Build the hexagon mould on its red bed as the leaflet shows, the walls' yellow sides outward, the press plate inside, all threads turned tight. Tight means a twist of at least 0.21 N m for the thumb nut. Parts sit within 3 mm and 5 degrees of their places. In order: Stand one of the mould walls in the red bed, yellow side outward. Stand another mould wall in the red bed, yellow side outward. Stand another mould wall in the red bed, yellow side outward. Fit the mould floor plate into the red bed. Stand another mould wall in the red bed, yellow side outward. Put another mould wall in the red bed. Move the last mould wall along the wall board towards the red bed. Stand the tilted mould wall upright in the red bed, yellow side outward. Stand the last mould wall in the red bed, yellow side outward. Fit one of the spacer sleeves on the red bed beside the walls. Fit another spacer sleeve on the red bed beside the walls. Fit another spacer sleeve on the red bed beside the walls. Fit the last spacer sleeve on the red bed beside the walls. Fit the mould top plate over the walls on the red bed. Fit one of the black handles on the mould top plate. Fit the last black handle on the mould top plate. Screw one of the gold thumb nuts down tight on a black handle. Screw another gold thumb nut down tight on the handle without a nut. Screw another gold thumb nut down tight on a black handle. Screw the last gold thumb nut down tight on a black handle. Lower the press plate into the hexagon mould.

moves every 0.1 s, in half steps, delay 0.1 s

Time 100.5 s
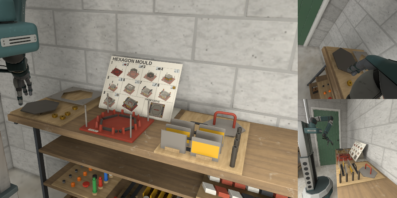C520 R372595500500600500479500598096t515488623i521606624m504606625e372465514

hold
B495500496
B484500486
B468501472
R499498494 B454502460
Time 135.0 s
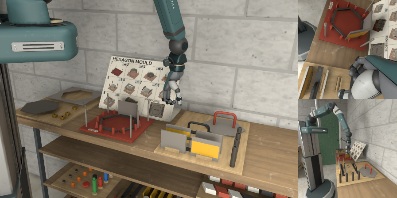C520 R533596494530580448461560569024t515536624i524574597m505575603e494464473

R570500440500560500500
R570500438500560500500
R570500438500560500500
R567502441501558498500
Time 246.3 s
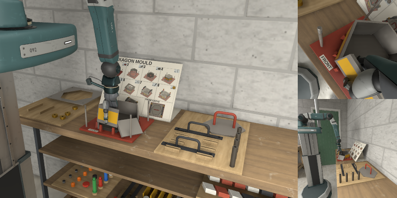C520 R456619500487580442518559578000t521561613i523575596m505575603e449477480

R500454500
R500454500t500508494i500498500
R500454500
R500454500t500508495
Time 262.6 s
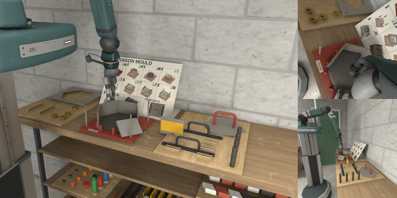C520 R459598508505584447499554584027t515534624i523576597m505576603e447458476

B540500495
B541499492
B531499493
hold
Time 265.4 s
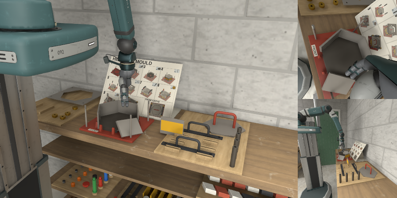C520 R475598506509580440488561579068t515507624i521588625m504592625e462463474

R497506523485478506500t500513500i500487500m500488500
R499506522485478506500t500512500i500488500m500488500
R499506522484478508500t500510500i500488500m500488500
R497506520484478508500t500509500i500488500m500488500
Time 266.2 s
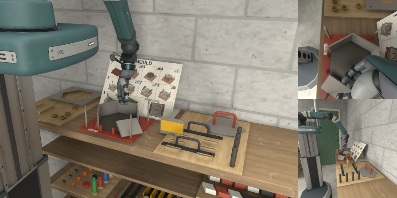C520 R475600514521568429460572557024t515527625i521565626m504567625e459480479

Rt500501500i500499500m500500501
Rt501510498i500495499m500497500
R501500498t500498501i500503501
Rm500498500
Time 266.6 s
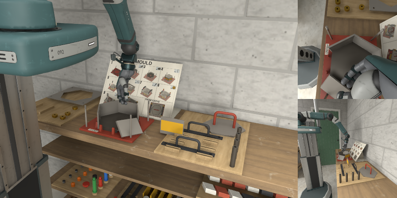C520 R474600515521567429459572556014t516534623i521561625m504565625e459481479

hold
hold
R500512500
R500524500
R498536499
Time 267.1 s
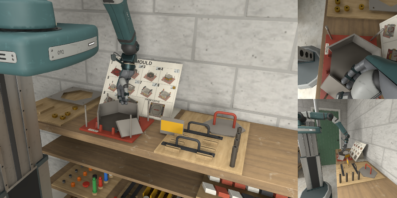C520 R475602515521567429459572556020t515530625i521564625m504564625e459483479

R500540500
R500544500
R501544498
R500538497
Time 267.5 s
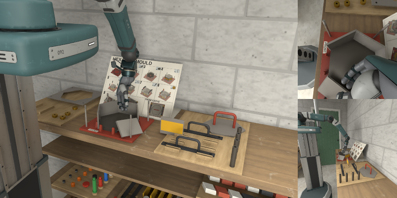C520 R474610515521567429459572556020t515530625i521564625m504564625e459492479

R498528499
R500514500
hold
hold
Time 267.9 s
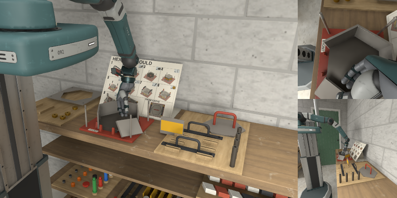C520 R474615515521567429459572556020t515530625i521564625m504564625e459496479

R500500500
R500502500
R501508498500502500500
R504516495
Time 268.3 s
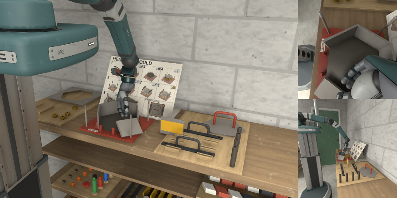C520 R475616515521567429459572556020t515530625i521564625m504564625e459496479

R504522491
R506522489
R508518486
R510514483
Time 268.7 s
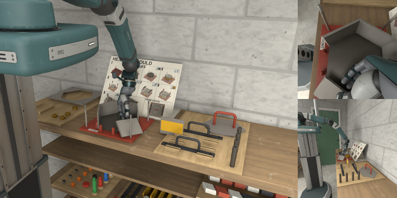C520 R476620513521567429460572556020t515530625i521564625m504564625e460500478

R509512482
R508512483500502500500
R508512483
R508510486
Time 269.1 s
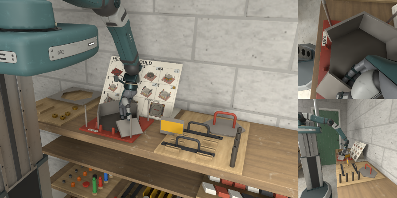C520 R478623509520567429460572557020t515530625i521564625m504564625e462500478

R504504491
R501502496
R500500500
R500500500
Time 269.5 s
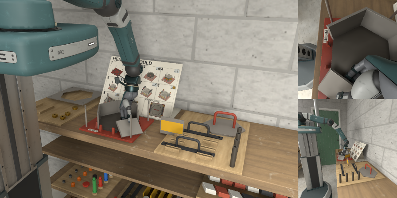C520 R478623508520567429460572557020t515530625i521564625m504564625e463500477

Rt500506500i500495500m500495500
hold
Rt500506500i500494500m500495500
Rt500505500i500499500m500499500
Rt500505500m500501500
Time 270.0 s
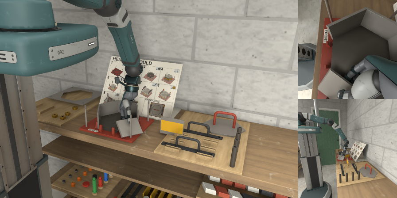C520 R478623508520567429460572557009t515536625i521560626m504560626e463500477

Rt500505500
Rt500505500
Rt500507497i499493498m500495498
Rt501517493i499486495m500491497
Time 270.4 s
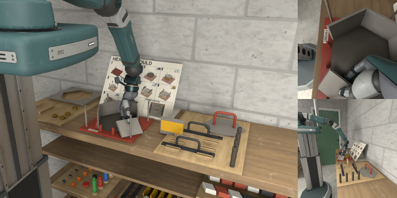C520 R478623508520567429460572557004t515541625i521560626m504560625e463500477

Rt503526487i499479492m500489496
Rt504528485i499479491m501489495
hold
hold
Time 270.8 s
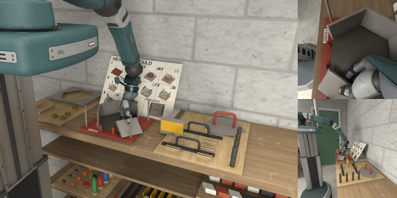C520 R478624508520567429460572557000t517542624i527557625m505557625e463500477

Rt501528486m500490496
hold
R501498498
hold
hold
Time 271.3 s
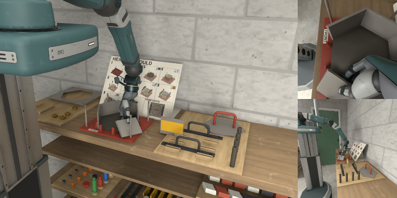C520 R478623508520567429460572557000t517542624i527556625m505557625e463500477

R498492499
R496486499
R492478501t503529486i492480491m500490495
R492470504
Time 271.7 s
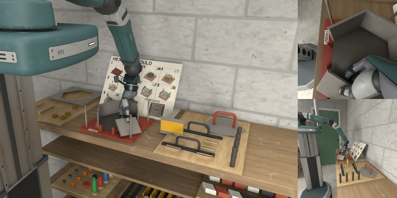C520 R477621508520567429460572557000t516541624i527555625m505558626e462497478

R492464504
R492460504
R490454503
R490446503t506530484i495482491m500488494
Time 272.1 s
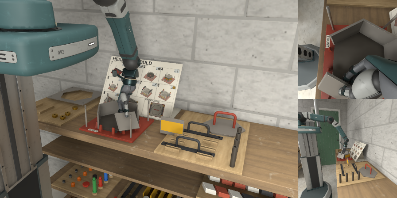C520 R476614509520567429460572557000t515541624i525555625m504558626e461489479

R490440503
R490440503
R492440504
R493444502
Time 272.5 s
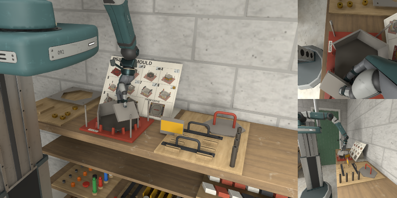C520 R474602510520567429460572557000t515542624i522556625m503558625e460478478

R493452502
R493464502500500500500
R496478502
Rt506528486
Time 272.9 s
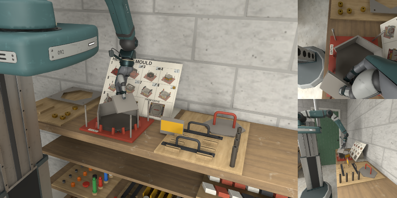C520 R473595510521567429460572557000t515542624i522556625m503557625e459472478

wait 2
R498498499
hold
R496494499499492502500
R491492498496482505500
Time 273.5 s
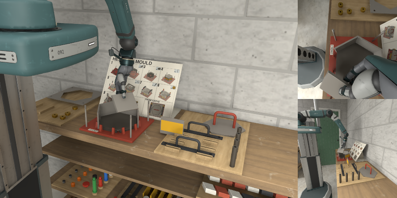C520 R473594510521567429459572556000t515542624i522556625m503557625e459472478

R486488495497470508500
R480486493497462510500
R480482493496456512500
R479482491495452514500
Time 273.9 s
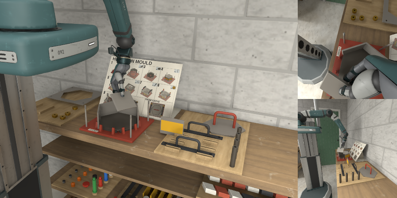C520 R470592509534568435442570542000t515542624i522556625m503557625e456470478

R482482491496452515500
R479482491496454515500
R480480490496454515500
R480482490495454516500
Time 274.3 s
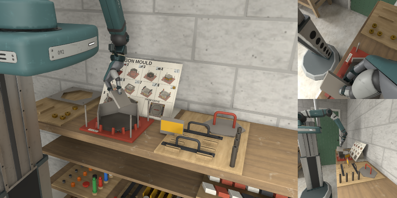C520 R467589507547571447424563517000t515542624i522556625m503557625e452467478

R483484492495454516500
R483488492494454518500
R484492491494454518500
R484494491494456518500
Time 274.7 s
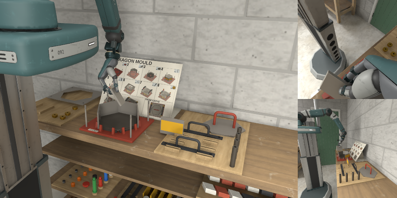C520 R464587506553575461416553488000t515542624i522556625m503557625e450465478

R486496492493456520500
R488500493493456520500
R489502492494456521500
R489502492494456521500
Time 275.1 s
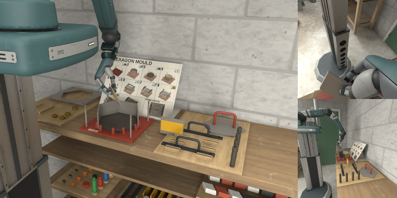C520 R462587505552582475418540460000t515542624i522556625m503557625e448465479

R489500492493458522500
R489500492493458522500
R489500494493458525500
R489502494493458525500
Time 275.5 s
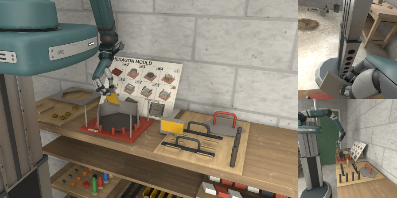C520 R460588504543589486428524435000t515542624i522556625m503557625e446466479

R490502493495460526500
R492500494495460526500
R492500494495462526500
R494504495496466525500
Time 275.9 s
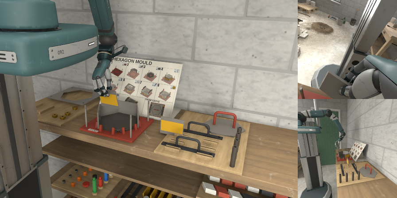C520 R458589504529596493447510416000t515542624i522556625m503557625e446467480

R494516495496474519500
R495526496498482513500
R497532498500490507500
R500528500500496503500
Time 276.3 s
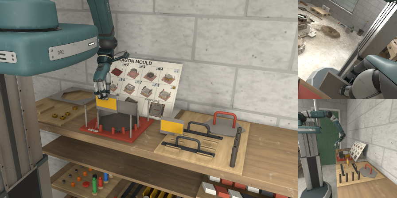C520 R456594503519598495459503409000t516542624i522556625m503557625e446472481

R498516499
hold
hold
hold
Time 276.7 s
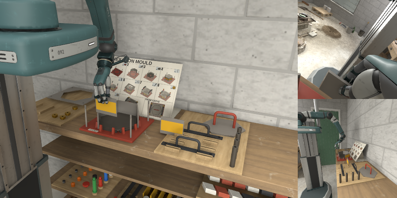C520 R456597503519598494459503409000t516542624i522556625m503557625e446474481

R502512501499498502500
R503528502495498504500
R503542502492498504500
R504546505494496505500
